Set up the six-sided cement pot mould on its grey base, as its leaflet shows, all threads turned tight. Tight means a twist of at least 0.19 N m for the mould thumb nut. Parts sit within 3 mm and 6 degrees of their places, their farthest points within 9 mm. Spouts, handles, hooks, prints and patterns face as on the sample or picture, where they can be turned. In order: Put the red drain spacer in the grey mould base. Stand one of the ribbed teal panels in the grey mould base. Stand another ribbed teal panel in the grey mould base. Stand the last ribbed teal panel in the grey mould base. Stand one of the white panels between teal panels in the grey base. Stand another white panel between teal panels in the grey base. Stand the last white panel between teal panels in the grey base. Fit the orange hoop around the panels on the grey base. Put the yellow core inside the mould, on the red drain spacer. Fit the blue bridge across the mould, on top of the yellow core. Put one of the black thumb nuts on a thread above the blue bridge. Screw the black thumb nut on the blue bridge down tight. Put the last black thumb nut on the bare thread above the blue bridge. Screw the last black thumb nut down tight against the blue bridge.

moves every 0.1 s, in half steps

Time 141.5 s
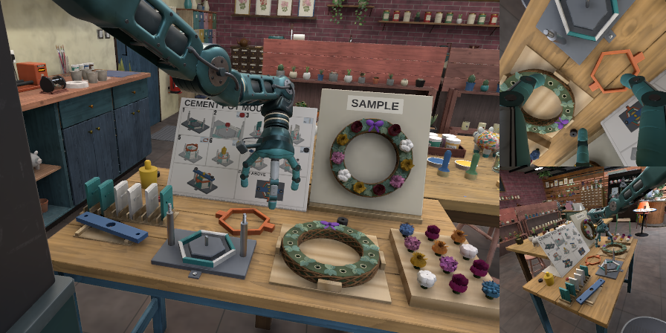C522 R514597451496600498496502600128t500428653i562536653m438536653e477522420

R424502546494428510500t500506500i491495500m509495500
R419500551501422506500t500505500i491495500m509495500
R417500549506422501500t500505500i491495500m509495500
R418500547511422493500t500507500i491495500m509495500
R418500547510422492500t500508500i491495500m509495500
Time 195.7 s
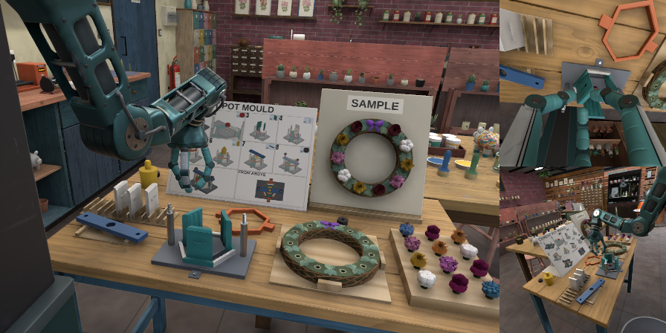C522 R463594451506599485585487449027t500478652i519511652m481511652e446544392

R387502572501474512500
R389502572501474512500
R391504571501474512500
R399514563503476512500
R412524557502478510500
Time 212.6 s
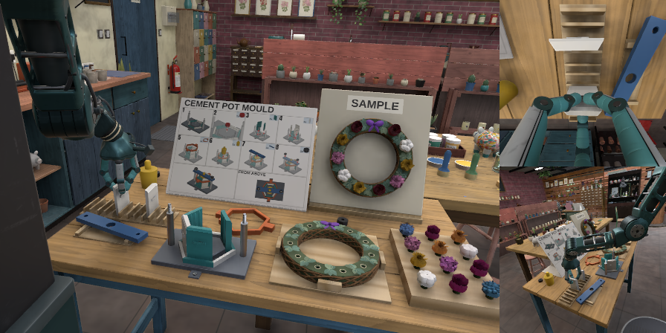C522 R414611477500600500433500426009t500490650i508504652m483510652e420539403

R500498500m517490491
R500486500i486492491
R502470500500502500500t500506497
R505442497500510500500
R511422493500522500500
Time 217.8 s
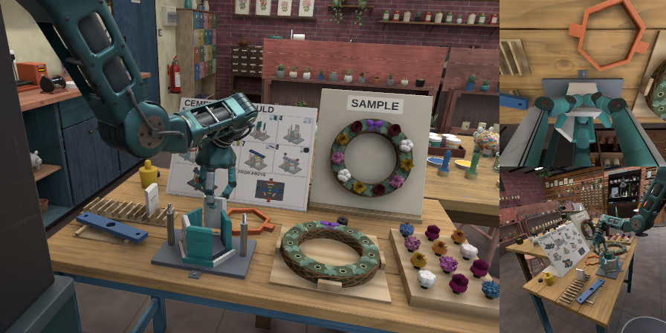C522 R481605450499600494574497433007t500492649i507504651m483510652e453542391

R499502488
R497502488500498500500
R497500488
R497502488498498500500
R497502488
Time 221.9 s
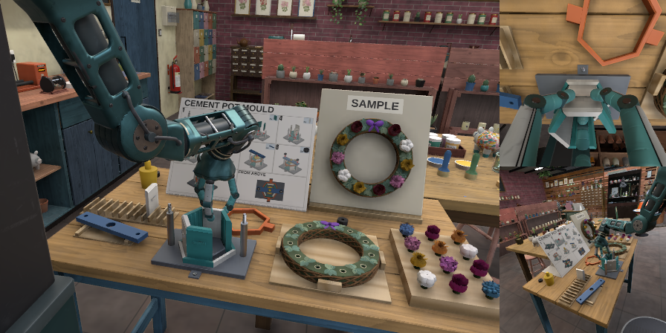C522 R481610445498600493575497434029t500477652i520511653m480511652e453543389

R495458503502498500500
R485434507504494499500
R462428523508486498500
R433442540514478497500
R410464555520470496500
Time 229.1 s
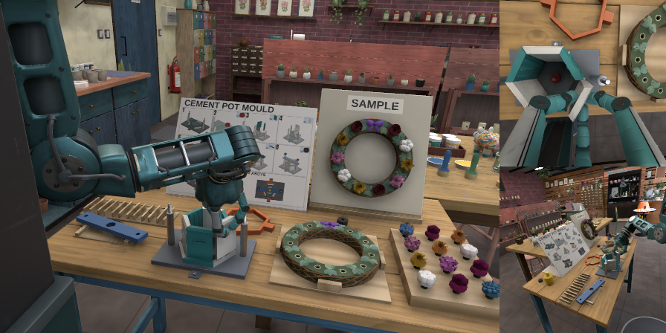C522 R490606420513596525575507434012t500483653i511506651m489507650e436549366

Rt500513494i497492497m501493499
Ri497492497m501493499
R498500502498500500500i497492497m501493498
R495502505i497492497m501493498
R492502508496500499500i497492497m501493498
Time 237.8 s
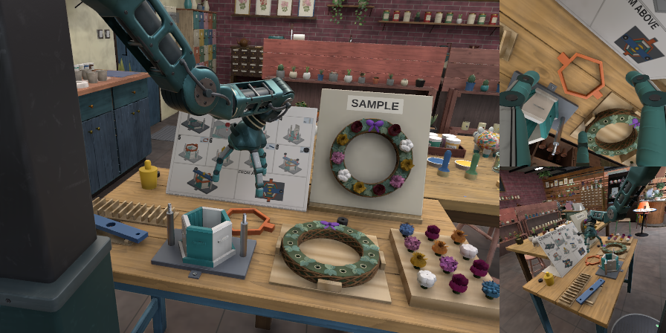C522 R500599470501600500599499489146t500418653i570541652m430541652e471531421

hold
hold
R501508504
R501520504e500518500
R500536500e500536500
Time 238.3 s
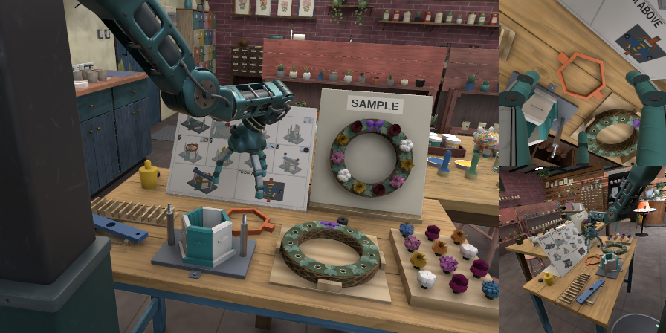C522 R500601469501600500599499489146t500418653i570541652m430541652e472532421

R500548498e500546500
R500552498e500544502
R500550500e500544502
R500546502e500544500
R500536502e500544498
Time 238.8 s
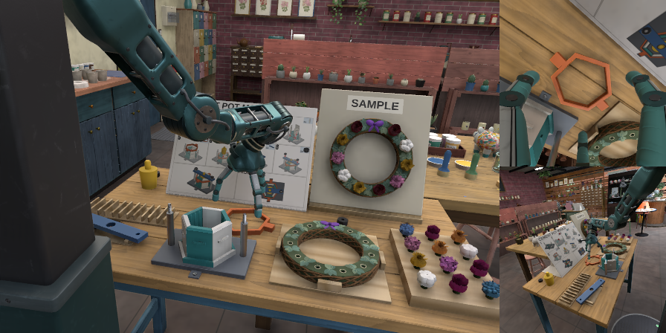C522 R500613469501600500599499489146t500418653i570541652m430541652e472544421

R500520500e498538498
hold
hold
hold
hold
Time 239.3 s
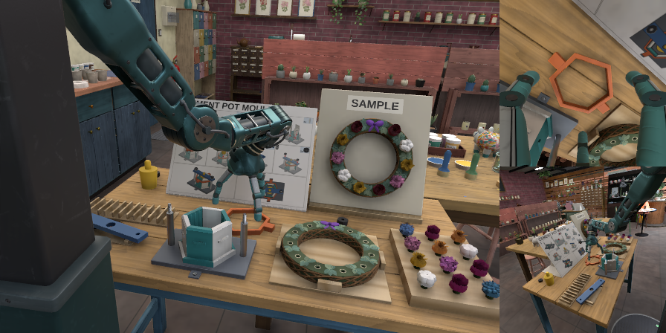C522 R500615469501600500599499489146t500418653i570541652m430541652e471549420

R500504500
R500514500
R500524500
R500526502
R500522502500500502500
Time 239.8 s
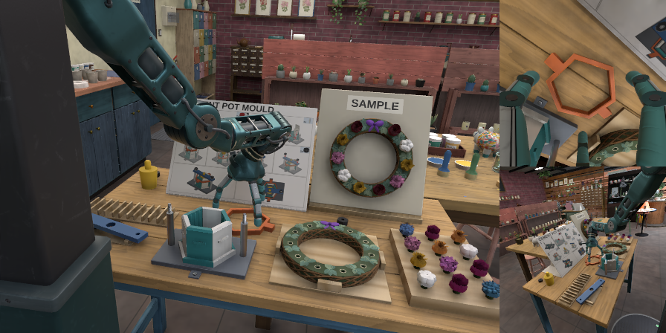C522 R500620469501600500599499489146t500418653i570541652m430541652e472548421

hold
R500504500
R500500500
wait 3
R500498500500502500500
hold
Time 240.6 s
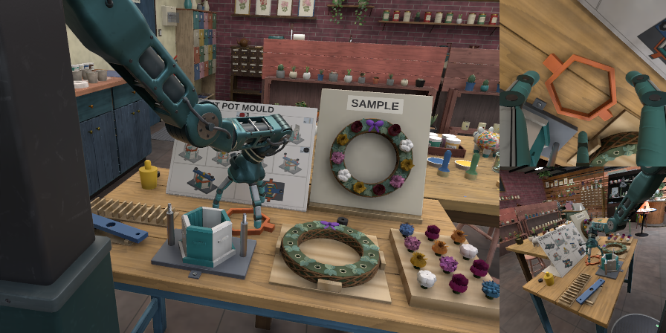C522 R500621469500600500599500488146t500418653i570541652m430541652e473547422

hold
hold
R500500502
hold
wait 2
R500508500
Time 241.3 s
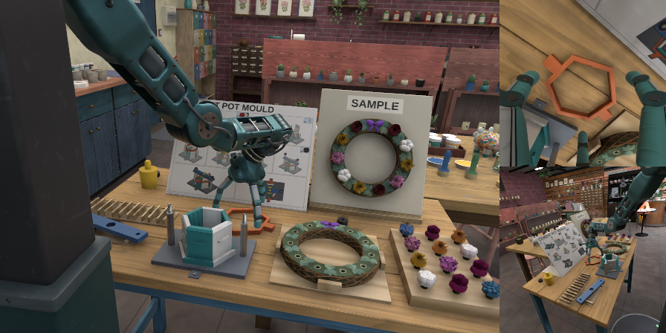C522 R501621470500600500599500488146t500418653i570541652m430541652e473547422

R500516500
R500526498498500500500
R500532498
R500530500
R500520500
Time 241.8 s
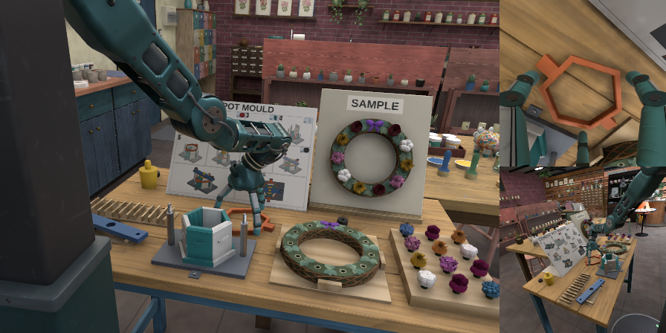C522 R501627469500600499599500488146t500418653i570541652m430541652e475544424

R500510500
hold
hold
hold
Rt500505500i495497500m505497500
hold
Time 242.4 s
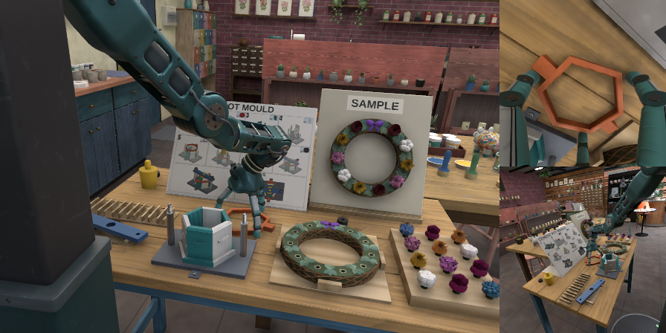C522 R501628469500600499599500488144t500419653i569540652m431540652e476544425

Rt500505500m505497500
Rt500503500i496498500m505497500
Ri496497500m505497500
Rt500502500i496497500m505497500
Rt500501500i499500500m501499500
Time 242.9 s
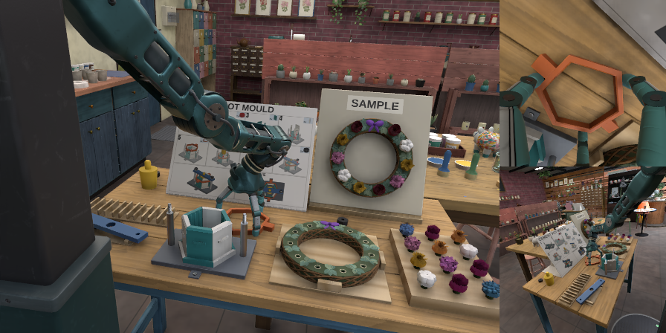C522 R501628469500600499599500488129t500425653i563536652m438536652e476544425

Rt500503501i495497501m506497501
Rt500508502i489494502m511493502
Rt500511502i485491502m515491502
R500494500
R500484500
R500468500503498495500
R498452500506500490500
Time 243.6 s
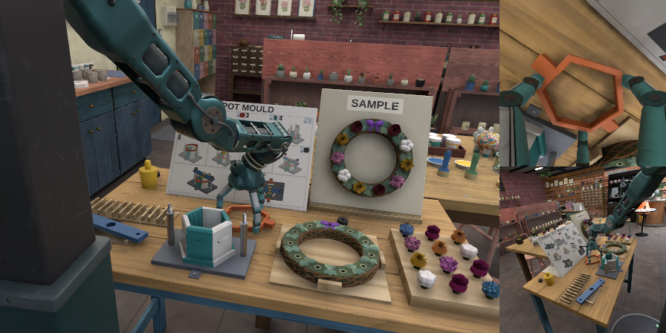C522 R501625470501600500599499488126t500426653i561535653m440535652e474546423

R495446497513500485500
R495450497521500477500
R497448495528500469500
R495436497531500464500
R494422491531504466500
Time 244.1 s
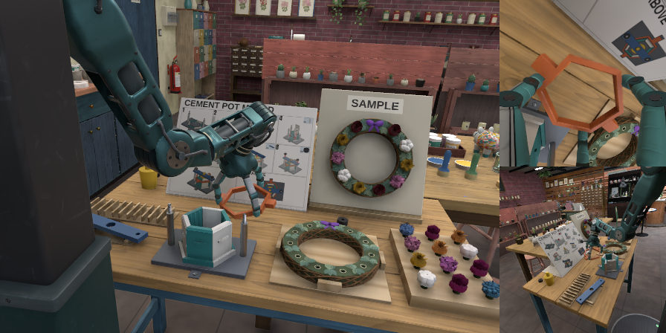C522 R500611469523595519597480486126t500426653i561535653m440535652e459559408

R491410486529512475500
R483410471529526492500
R473418453527542512500
R466436440522554532500
R463458436512560544500i487491502m513491502
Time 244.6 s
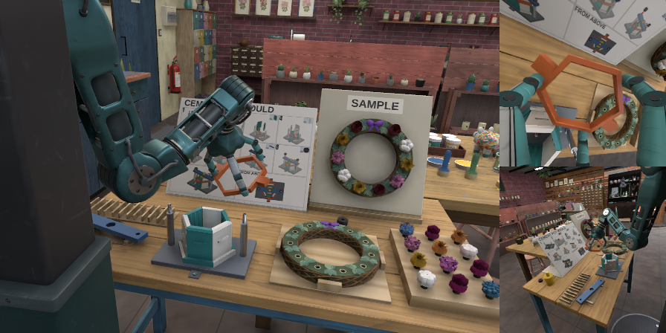C522 R495590460531589533588485455126t500426653i561535653m440535652e448565395

R463478436503562551500i487491502m513491502
R464492438493560553500i487491502m513491502
R464502438484562549500i487491502m513491502
R463510436478566540500i487491502m513491502
R461524437477568528500i487491501m513491501
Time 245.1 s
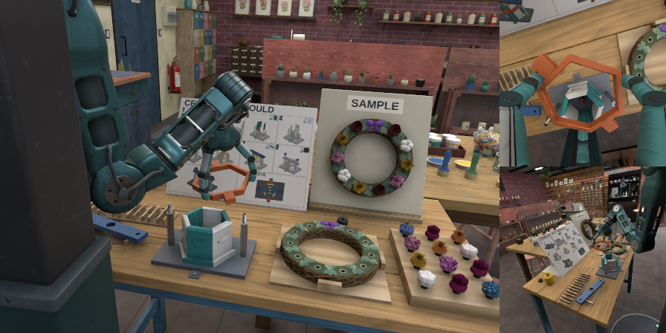C522 R484588443505599515549511414126t500426653i561535653m440535653e442566388

R462540439477566517500i487491501m513491501
R467550452479554509500i487491501m513491501
R479554470486534503500i488491502m513491501
R491546486494516499500i488491502m513491501
R499532494i488490502m513491501
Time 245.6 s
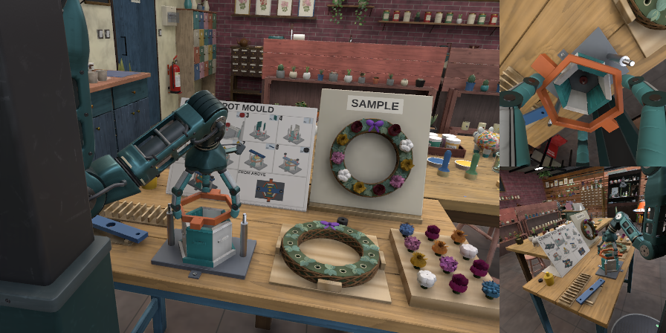C522 R477600432500600500510500401126t500426653i561535653m440535653e429566379

R502516498i487490502m512491501
R500506500i487490502m512491502
Ri488490502m513491502
Ri488490502m513490502
Ri488490501m513490501
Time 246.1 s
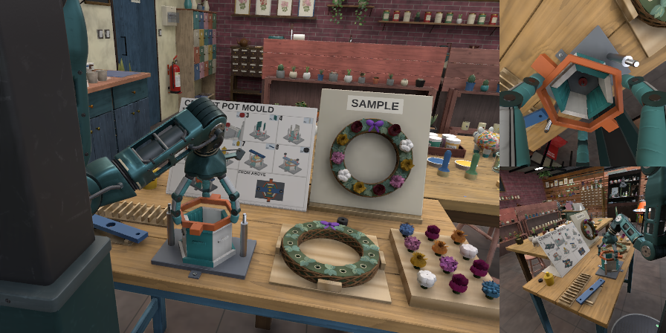C522 R477602432500600500510500401126t500426653i561535653m440535653e428566379

Ri488490501m512490501
Ri488490502m512490501
Ri488490502m512490501
Ri488490502m512490501
R500500498500502502500t500516502i479484502m521485501
R499502496500504502500t500524502i470479500m530480499
R501506496500504502500i470479500m530480499
R500510498i470479499m530480498
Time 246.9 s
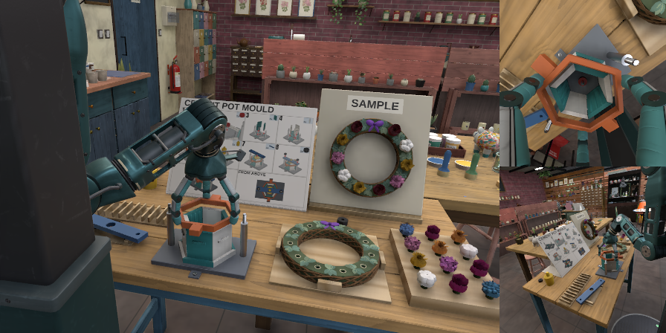C522 R477602431499600500508500400125t500427653i561535653m440534653e428566379

R500510500t500524501i470479499m530480498
R500512500i470479499m530480498
R500512500i470479499m530480499
R500512500i470479500m530479499
R500510500i470479500m530479499
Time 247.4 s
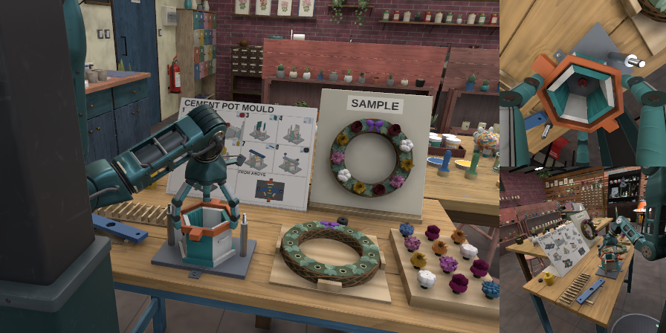C522 R477605431499600500508500400124t500427653i561535653m440534653e427566378

R500514500i470479500m530479499
R500518500i470479500m530479499
R500520498i470479499m530479499
R502520498i470478499m530479499
R500520498i470478500m530479499
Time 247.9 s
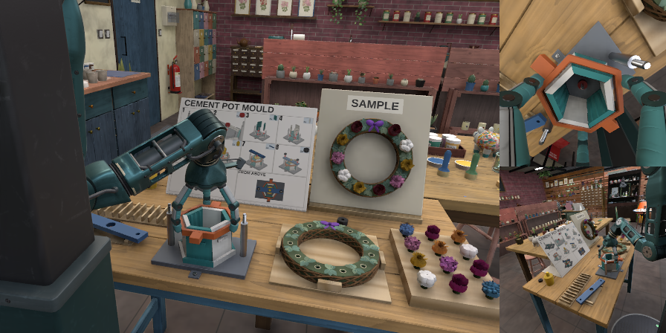C522 R478608431500600500508500400124t500427653i561535653m440534653e427566378

R498520500i470478499m530479499
R496520501i470478499m530479499
R496522501i470478499m529479499
R494522501i470478499m530479499
R496522501
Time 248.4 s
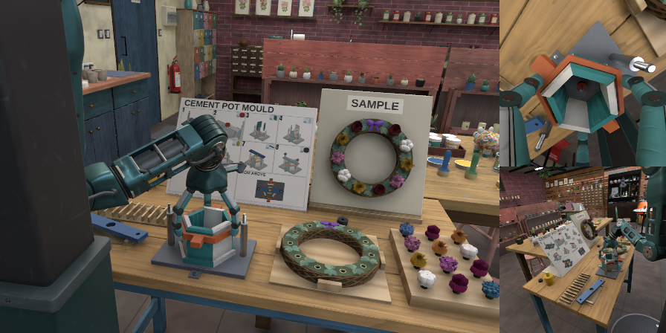C522 R478610431499600501508501400124t500427653i561535653m440534653e426566378

R496520501498500500500
R498498502
hold
hold
R498500500
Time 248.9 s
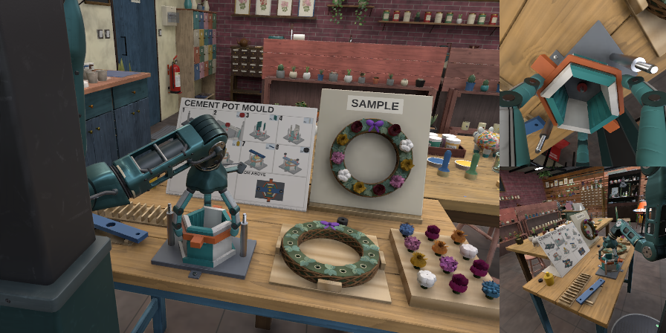C522 R478610432499600500508500400124t500428653i561535653m441534653e426566378

R498500500502500500500
hold
R496500501t500532501i458476496m542476495
R494502501t500536500i453473494m546473493
R494506501502502500500i453473493m547473492
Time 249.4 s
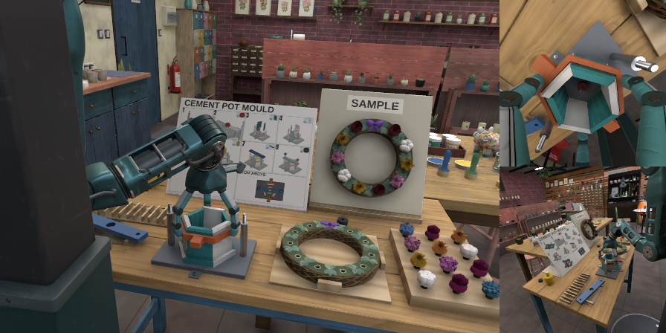C522 R478610431500600501508501400124t500428653i561535653m441534653e426566377

R494510501i452472493
R494514501500500500500
R495518503
R495522503
R494524501
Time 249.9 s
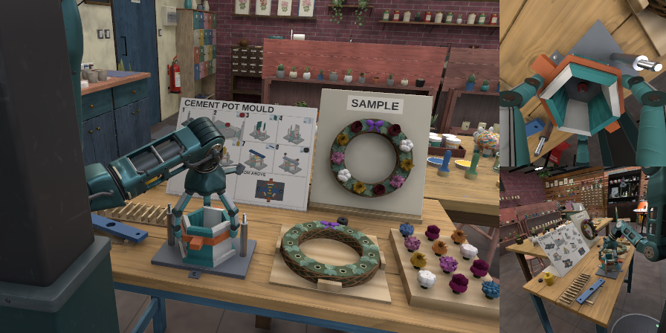C522 R477611432500600501507501400123t500428653i561535653m441534653e425566377

R496522501
hold
R496522501
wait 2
R493512504
R489504507
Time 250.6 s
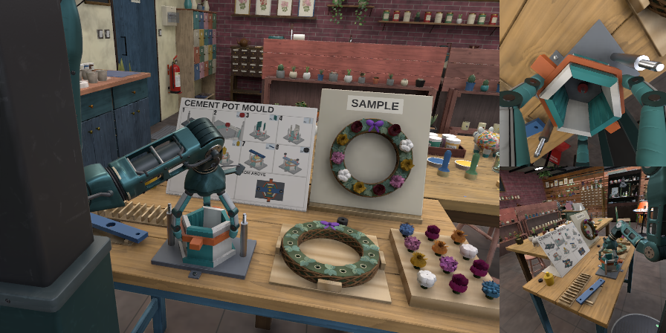C522 R477611432501600502507502400123t500428653i561535653m441534653e425566377

R488504509
R486504509
hold
hold
R493506504
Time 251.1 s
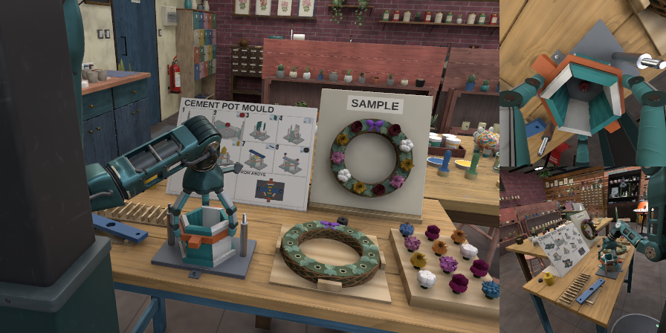C522 R477611432502600500507500400123t500428653i561535653m441534653e425566376

R496506501
R500506498
R502506498
hold
R500504498
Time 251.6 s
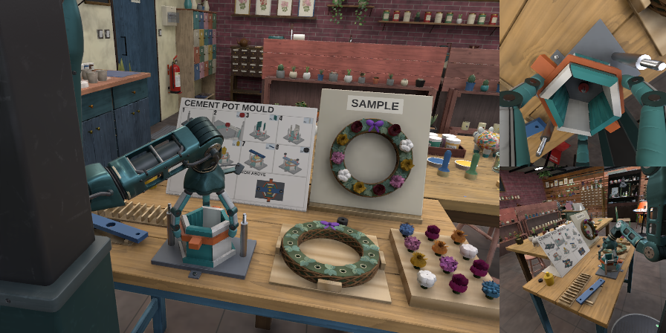C522 R477611432501600501507501400123t500428653i561535653m441534653e425566376

hold
hold
R500500500500500500500
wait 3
Rt500522502i471483500m529483499
R500502500t500504501i495497501m505497501
R500504498t500499500i501500500m499500500
Rt500499500i501501500m499501500
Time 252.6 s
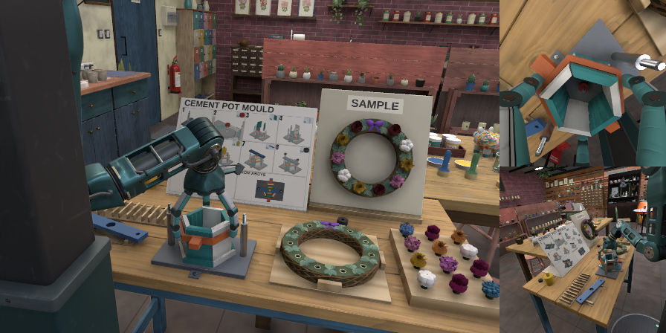C522 R477611432500600501507501400128t500425653i563536653m439535653e425566376

Rt500499500i501501500m499501500
Rt500499500i502501500m498501500
Rt500496500i505503500m494503500
R500500500
Rt500498500i502501500
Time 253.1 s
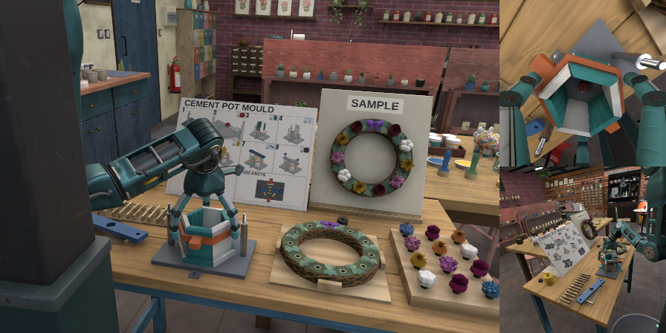C522 R477611432500600501507501400138t500421653i567539653m434538653e425566376

Rt500501500
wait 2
R500498500
hold
R500494500
R500484500
R500470500
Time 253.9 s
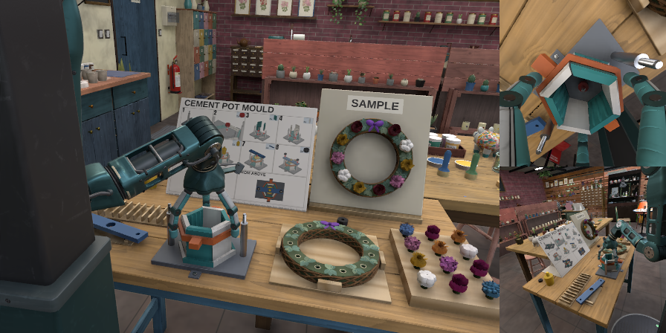C522 R477610432500600501507501400138t500422653i567539653m433539653e425566376

R500452500
R500448500
R500458500
R500476500
R500490500
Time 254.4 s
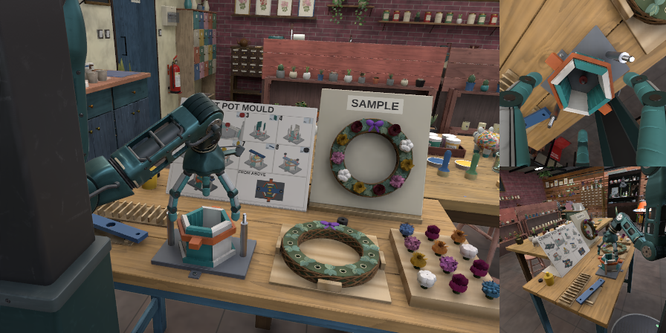C522 R477600432501600501507501400138t500422653i567539653m433539653e427566378

hold
hold
R495488507500498500500t500505500i496498500m504498500
R490476519500496500500t500510500i491495500m509495500
R474470547500492500500t500511500i490494500m510494500
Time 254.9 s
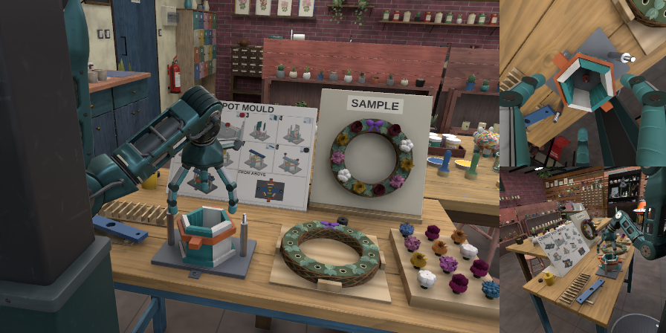C522 R475596434501600501509501400124t500429653i561535653m439535653e429566379

R455474576500488500500t500508500i490494500m510494500
R440482599500484500500t500505500i490494500m510494500
R434492609500482502500t500504500i490494500m510494500
R433498611500480502500t500506500i490494500m510494500
R431500614500480502500t500507500i490494500m510494500
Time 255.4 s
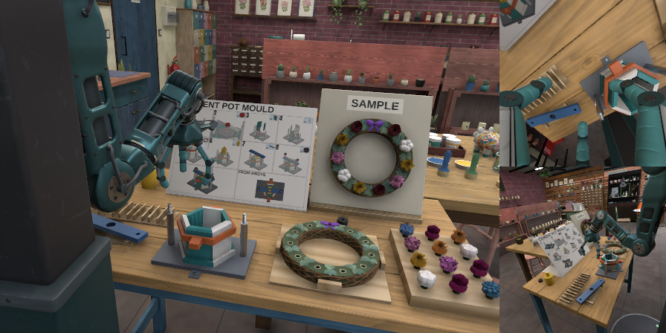C522 R460593460500600500524500403095t500439653i546527653m454527653e438566389

R431500614500480500500t500509500i490494500m510494500
R431500614500480500500t500509500i490494500m510494500
R431500614500480502500t500509500i490494500m510494500
R432500616502480502500t500509500i489494500m511494500
R435500613502480502500t500512500i489494500m511494500
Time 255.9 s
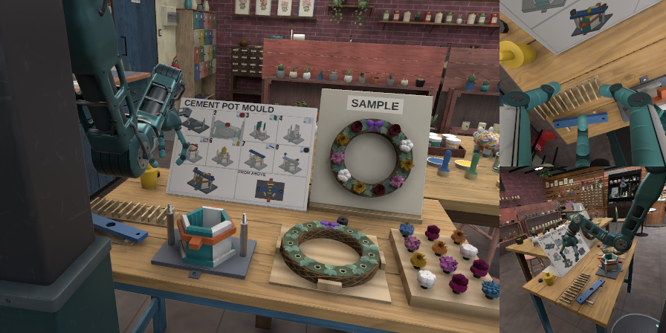C522 R441593490500600500541499409062t500453653i531518653m469518653e440562412

R433500613502480502500t500512500i489494500m511494500
R435502611502482502500t500513500i495497500m505497500
R436504609502482500500t500513500i495497500m505497500
R443514601500482500500t500507499i498499499m502499499
R448524589500484502500t500508497i487492495m513493495
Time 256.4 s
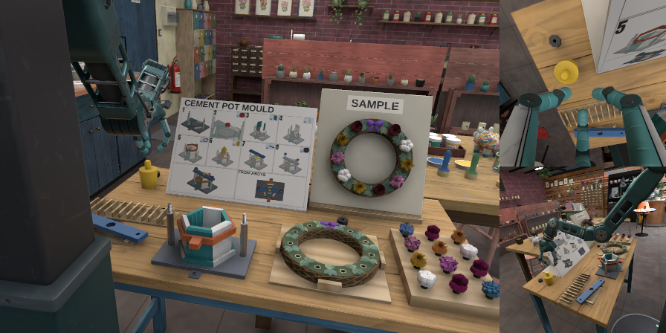C522 R424594517500600499556499417036t500471652i522513652m478513652e435548436

R463536566502490502500t500503500i499499500m501499500
R479542542502494502500t500505499i495497498m505497498
R492536520502496500500t500515494i485491491m516491491
R500524508t500499500i502501501m498501501
R502512502t500497503i508504504m492505504
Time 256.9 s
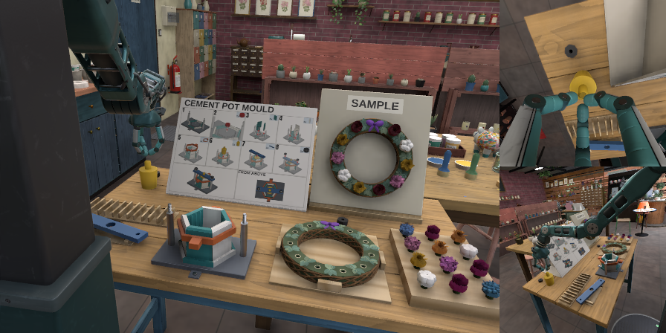C522 R420602525500600499560499420015t500480650i512507649m488507649e432539446

Rt500493504i512507506
hold
hold
hold
R502508498
R502516498502500502500
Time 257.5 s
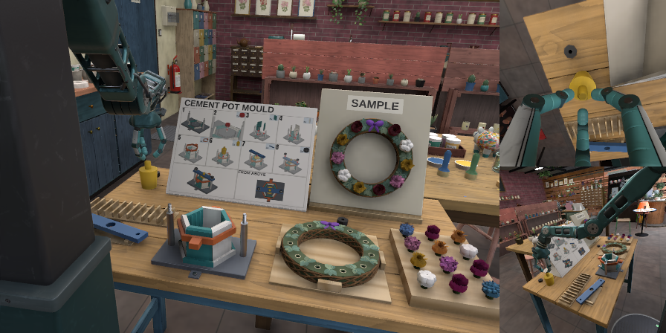C522 R420603525500600500559500420032t500476652i521512653m479512653e433540446

R500528498
R500534498
R500530500
R500520500
hold
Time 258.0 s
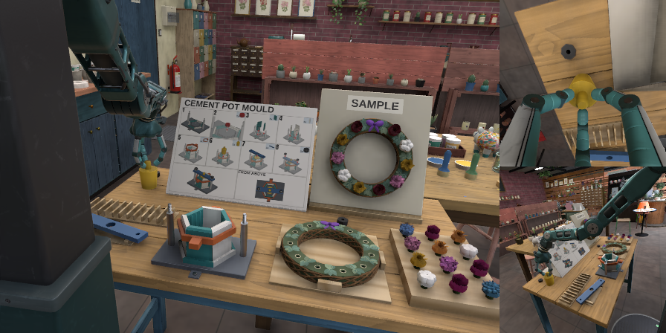C522 R420610525499600500559501420032t500476652i521512653m479512653e433539446

hold
R500500500
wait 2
Rt500503500i497499500m503498500
Rt500505500i496497500m505497500
Rt500505500
